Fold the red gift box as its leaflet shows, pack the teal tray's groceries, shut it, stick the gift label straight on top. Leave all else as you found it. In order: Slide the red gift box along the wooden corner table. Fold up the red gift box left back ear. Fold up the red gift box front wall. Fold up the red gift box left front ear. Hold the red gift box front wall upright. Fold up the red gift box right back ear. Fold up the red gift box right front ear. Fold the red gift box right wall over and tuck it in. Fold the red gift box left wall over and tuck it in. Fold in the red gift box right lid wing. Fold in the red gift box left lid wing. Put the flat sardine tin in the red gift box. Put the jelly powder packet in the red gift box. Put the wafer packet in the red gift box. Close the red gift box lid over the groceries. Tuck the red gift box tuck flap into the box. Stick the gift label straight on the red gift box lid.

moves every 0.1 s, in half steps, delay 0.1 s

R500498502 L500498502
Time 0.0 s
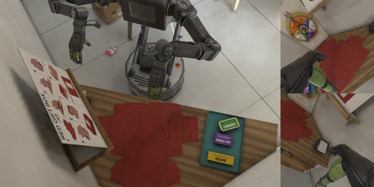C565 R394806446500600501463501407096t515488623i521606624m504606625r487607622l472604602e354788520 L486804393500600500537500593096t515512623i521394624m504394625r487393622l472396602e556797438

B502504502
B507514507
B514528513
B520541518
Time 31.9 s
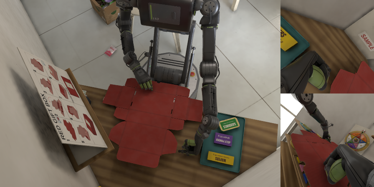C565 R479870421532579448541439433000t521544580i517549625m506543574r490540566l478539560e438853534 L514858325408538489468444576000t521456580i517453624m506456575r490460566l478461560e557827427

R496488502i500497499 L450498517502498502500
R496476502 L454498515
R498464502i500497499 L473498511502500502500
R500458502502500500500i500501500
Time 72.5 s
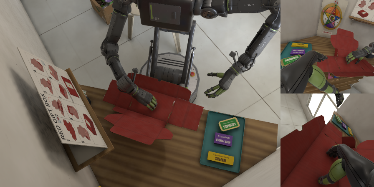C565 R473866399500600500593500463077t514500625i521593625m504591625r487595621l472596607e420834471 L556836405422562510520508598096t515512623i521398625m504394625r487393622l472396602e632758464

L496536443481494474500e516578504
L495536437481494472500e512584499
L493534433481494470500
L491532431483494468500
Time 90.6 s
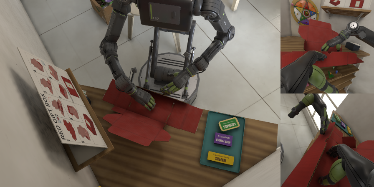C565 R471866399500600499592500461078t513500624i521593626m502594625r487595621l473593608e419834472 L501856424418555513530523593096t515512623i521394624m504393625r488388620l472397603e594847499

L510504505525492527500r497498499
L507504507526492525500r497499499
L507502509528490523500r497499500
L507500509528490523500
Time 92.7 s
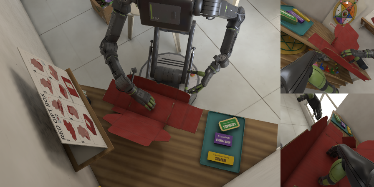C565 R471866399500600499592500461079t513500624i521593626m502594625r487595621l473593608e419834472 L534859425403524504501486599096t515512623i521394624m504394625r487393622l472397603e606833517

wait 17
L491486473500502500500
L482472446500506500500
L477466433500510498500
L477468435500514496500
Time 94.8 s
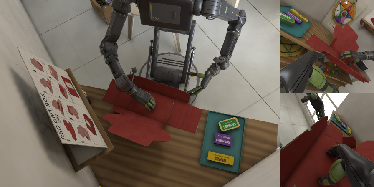C565 R471866399500600499592500461079t513500624i521593626m503594625r487595621l473593608e419834472 L531856418403524507504486599096t515512623i521394624m504394625r487393622l472397603e610835505

L476474445502520496500
L474478457502524498500
L475482473500528498500
L473482487500532496500
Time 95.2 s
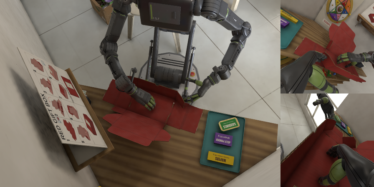C565 R471866399500600499592500461079t513500624i521593626m503594625r487595621l473593608e419834472 L526851408406526523519485597096t515512623i520395624m504394625r487393622l472397603e611836486

L468484497501534494500i501499500
L465486504501536494500i502499500
L464488514500536496500
L465492523500536496500
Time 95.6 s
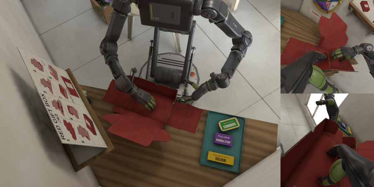C565 R471866399500600499592500461079t513500624i521593626m503594625r487595621l473593608e419834472 L520848408416528547543483588096t515512623i521393624m504394625r487393622l472397603e609836472

L473500525501536494500
L482504522501536494500i500501500
L486508521500536496500i499501500
L488508519498534496500
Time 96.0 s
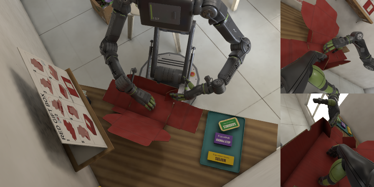C565 R471866399500600499592500461079t513500624i521593626m503594625r487595621l473593608e419834472 L516848414433531567565481574096t515512623i522394624m504393625r487393622l472397603e605836462

L491504511498522496500
L494500499
L493500469502496500500
L490502439504490500500r500501500
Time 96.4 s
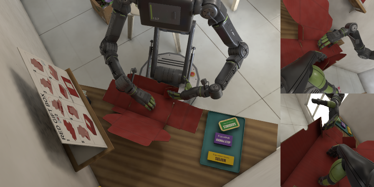C565 R471866399500600499592500461079t514500624i521593626m503594625r487595621l473593608e419834472 L515849415443532575574480565096t515512623i521394624m504394625r488393622l472397603e601836456

L490502425504488500500
L496500427500488500500
L506498446496488500500
L514496467494490499500
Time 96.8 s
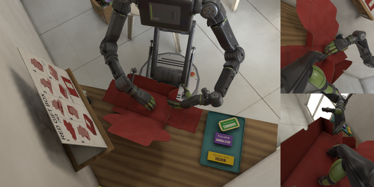C565 R471866399500600499592500461079t514499624i521593626m503594625r487595621l473593608e419834472 L514850399436531571568479570096t515512623i521394624m504393625r487394622l472397603e595835449

L520482484486492497500
L521464492476494495500
L520456498468496495500
L520460498465496492500
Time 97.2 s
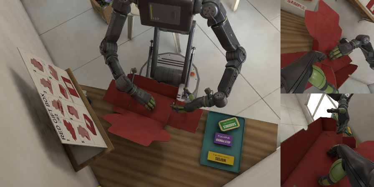C565 R471866399500600499592500461079t514499624i521593626m503594625r487595621l473593608e419834472 L518845395433541562564488576096t515512623i521394624m504393625r487394622l472397603e600833450

L521472496465494488500
L521486492467492485500
L517494490470490481500
L512492485470488479500
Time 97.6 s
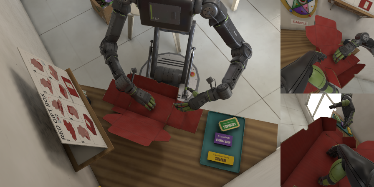C565 R471866399500600499592500461079t514499624i521593626m503594625r487595621l473593608e419834472 L523842393436561546559502581096t515512623i521394624m504393625r487394622l472397603e607829453

L508492483472488477500
L504494482475488473500
L502494480477488473500
L503496476477490471500
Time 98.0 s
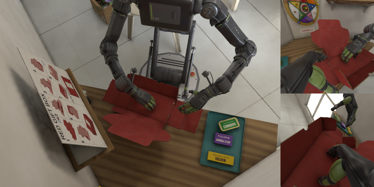C565 R471866399500600499592500461079t514499624i521593626m503594625r487595621l473593608e419834472 L525841388446580526553508585096t515512623i521394624m504393625r487394622l472397603e610825452

L503500468479490470500
L504502462483492468500
L504508458487494467500
L505514454490494463500
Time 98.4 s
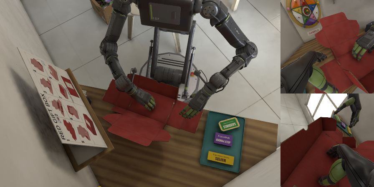C565 R471866399500600499592500461079t514499624i521593626m503594625r487595621l473593608e419834472 L527842380465593510549509587096t515512623i521394624m504393625r487394622l472397603e607823445

L501520454494496461500
L499522454498498462500
L497524453502500462500
L494524457506500466500
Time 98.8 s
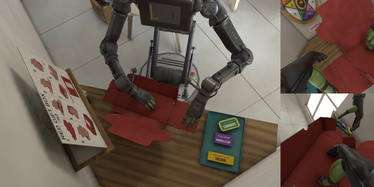C565 R471866399500600499592500461079t514499624i521593626m503594625r487595621l473593608e419834472 L529848369492599507548498588096t515512623i521394624m504394625r487394622l472397603e597821434

L495514475504500478500
L497502494
hold
hold
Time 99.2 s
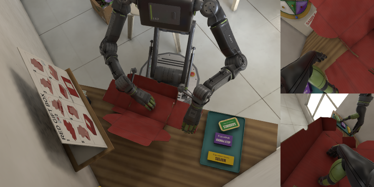C565 R471866399500600499592500461079t514499624i521593626m503594625r487595621l473593608e419834472 L528850364505599510548489587096t515512623i521394624m504393625r487394622l472397603e592820430

hold
hold
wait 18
R497510508t501501501 L498530502
R497502508t501500501i500501500m501501501l500503499 L498558502
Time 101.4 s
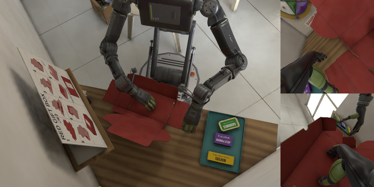C565 R471866399500600499592500461079t514500624i521593626m503594625r487595621l473593608e419834472 L528851364505599509547490587096t515512623i521394624m504393625r487394622l472397603e592821431

R497494508t502497500i500503500m501503500r500502500l500505498 L498558502
R499488506t501495500i500504500m501504500r500503500l500505498 L500538502
R500488504i500504500l500504498 L500526504
L501520508
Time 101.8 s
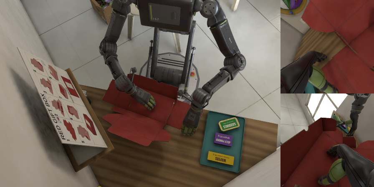C565 R471865400500600500592500461085t515497624i521597626m504597625r487598621l473598606e418834472 L528862364505599510547489587096t515512623i521394624m504393625r487394622l472397603e592824433

L505510515498498500500
L510504523500494500500
L513504526502494500500
L513502528502494498500m500504501
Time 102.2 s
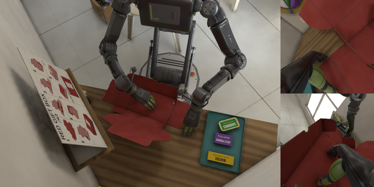C565 R471864400500600500592500461088t514495625i521599626m504598625r487598621l473597606e418834472 L529864367504600508545491589096t515512623i521394624m504391624r487394622l472397603e595825436

L513502528502492498500
L513502528502492498500m500505501
L515502528502492498500m500505502
Rt501504500i500496500m500496500r500497500l499499501 L513502528502494498500
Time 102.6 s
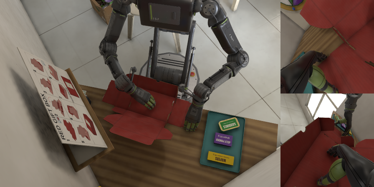C565 R471864400500600500592500461088t514495625i521599626m504598625r487598621l473597606e418834472 L532864372504600508541491591096t515512623i521394624m504392624r487394622l472397603e599826440

R498498500500498500500t501511501i500495501m500497500 L513502528502494498500
R496498500500496500500t500503500i500497500m500497500 L513500526504492498500m500505501
Rt500513501i500493501m500496500 L507484513m500505501
R498498502500498500500t500497499i500500499m500499500 L500462500
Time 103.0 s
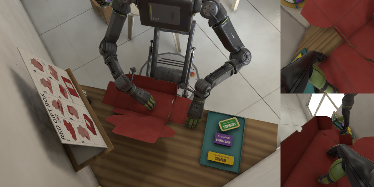C565 R470864400500600500593500463077t515502625i521594626m504595625r487595621l472596607e418834472 L535864376504600509536490593096t515512623i521394624m504394626r487394622l472397603e601826442

Rt500509500i500497500m500497500 L494440503500500500500m500499500
Rt500493499i500503499m500501500 L488430521498502500500m500497499
L479426546496502502500
L471428565494502503500
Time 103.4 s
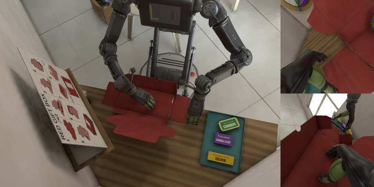C565 R470864399500600500593500464073t515505625i521592626m504593625r487595621l472596607e418833472 L533851379504600508537491592096t515512623i521394624m504395626r487394622l472397603e601823439

L460442576494502503500m500499500
L447458579494502501500
L435472580494502503500
L428482577492502503500
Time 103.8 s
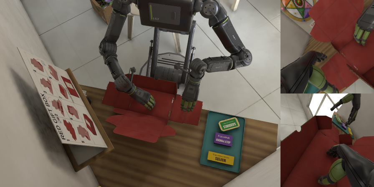C565 R470864400500600500593500464079t515500624i521594625m504594625r487595621l472596607e418833472 L524840395502600503538497592096t515512623i521394624m504394625r487394622l472397603e597825438

L426496575490502503500
L424510572487502505500e442532496
L426528569485502506500e449538511
L433538559483502508500e456542521
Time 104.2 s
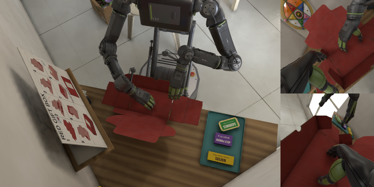C565 R470864399500600500593500464079t515500624i521594625m504594625r487595621l472596607e418833472 L507841410498600494539507592096t515512623i521394624m504393625r487394622l472397603e584832437

L460526536489500507500e474528519
L487508513
L500500502500500500500
hold
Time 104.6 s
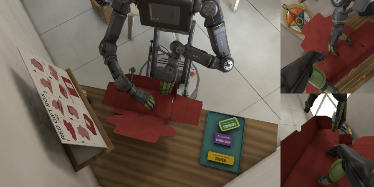C565 R470864400500600500593500464079t515500624i521594625m504594625r487595621l472596607e418834472 L500845416494599487539514591096t515512623i521394624m504393625r487394622l472397603e581836440

hold
hold
hold
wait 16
R500506502 L500526502
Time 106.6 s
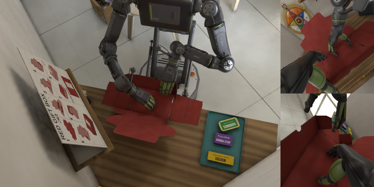C565 R470864400500600500593500464079t515500624i521594625m504594625r487595621l472596607e418834472 L500846416495599487539514591096t515512623i521394624m504393625r487394622l472397603e581836440

R500512502 L500548500500502500500
R500516502500502500500 L499542492
R500516502 L496520479
R500516502 L490510463504500498500
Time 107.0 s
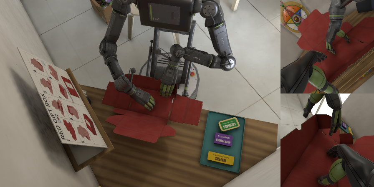C565 R470866399500600500593500463079t515499624i521594625m504593625r487595621l472596607e419834472 L500853415495599487540514591096t515512623i521394624m504393625r487394622l472397603e584837443

R498516502m499502501 L485504450508500497500
L485506452511500495500
Rm499503501 L490516463511500495500
L494522481508500497500
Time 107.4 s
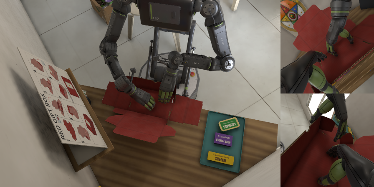C565 R470866399500600499593500463080t515498624i521594625m505592625r487595621l472596607e419834472 L497855406498600494540506591096t515514622i521394624m504393625r487394622l472397603e580835439

Rm499504501 L498528496508500497500t499497501e500500498
Rt500502500 L501530506t499497501
Rm499505501 L505528511502500498500t499497501
L505528513t500497501
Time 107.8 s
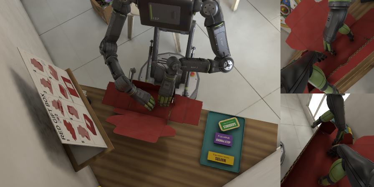C565 R470866399500600499593500463080t515498624i521594625m505593625r487595621l472596607e419834472 L497861405500600499541501591096t515512623i521394624m504393625r487394622l472397603e581836439

L503526508
Rt501502501m498505501 L501524506t500499500
Rm498506501 L501524506t500499500
Rt501502501 L503524506
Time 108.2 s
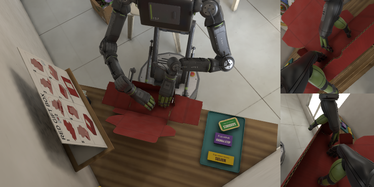C565 R470866399500600499593500463079t515499624i521594625m504593625r487595621l472596607e419834472 L498865407499600498540502591096t515510623i521394624m504393625r487394622l472397603e582837442

Rm499506501 Lt501499500
L502518502508500497500t501498500m500503502
hold
Lm500504502
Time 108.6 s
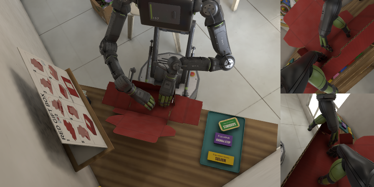C565 R470866400500600499593500463079t514500624i521594625m504594625r487595621l472596607e419834472 L498866407498600496540505591096t516509623i521394624m504391624r487394622l472397603e582838443

Rt502501500
Lm501505503
Lm501506503
hold
Lm501506503
Lm501507503
hold
Rt503501500m500506501
Lm501507502
Lm501508502
R500518502m499506501 Lt499499500
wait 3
Lm501508502
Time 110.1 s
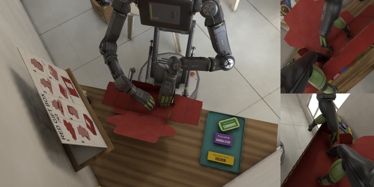C565 R470866399500600499593499463079t515499624i521594625m504594626r487595621l472596607e419834472 L498865407498600495540505591096t515508623i521394624m504393625r487394622l472397603e583838443

hold
Lm501509502
Lt501500500m501509503
R500510502t502496501i500504500m499511500r500503500l500503499
R498492502t502495501m498512500
R489476507504508498500m499512499 Lm501509503
R468466515505522494500t499499499m500501499
R449472525505530492500m501494500
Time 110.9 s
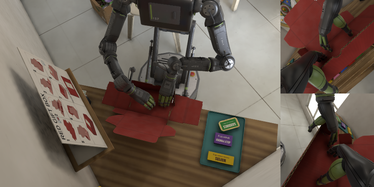C565 R468862401501600501591499459092t517494625i521598625m503606625r487598621l472598606e416834474 L498865407498600495540505591096t516508623i521394624m504394625r487394622l472397603e583838443

R443482526505534490500m501493500
R439486524507536489500t499500500
R436486519507536489500e473508549
R430486517507534487500t499504500i500498500m500499500r500496500l500498501e475504548
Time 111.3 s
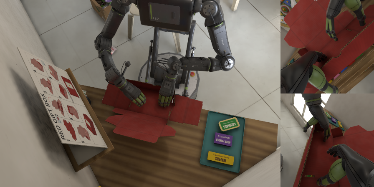C565 R456858406509600504577495437088t516495624i521598625m504599625r487598621l472598606e409836485 L498865407498600495540505591096t516508623i521394624m504394626r487394622l472397603e583838443

R422488516508534485500t500519501i500491501m500495500 Lt499499500
R416488513508534483500t500504500i500495500r500494500l500496502
R414490511508532483500t500503499i500496500m500495500r500495500l500496502
R419492506508530481500t500499499i500497499m500495500r500494500l500496502 Lm500508502
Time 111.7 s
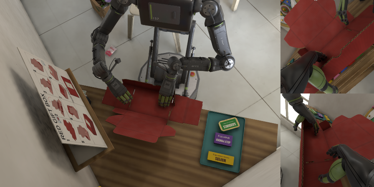C565 R439856410522597505557491419073t515505625i521591626m504595625r487593621l472595607e402835496 L498865407498600495540505591096t515508623i521394624m504394626r487394622l472397603e583838443

R428494500508530481500i500496500m500495501r500494500l500496501
R436496495508532481500t500505500i500495500m500490500r500494500l501496501
R449496487508532479500t500505500i500494500m500495500r500494500l500495500
R462500478506532479500t500505500m500495500l500498500 Lt501500501m501508502
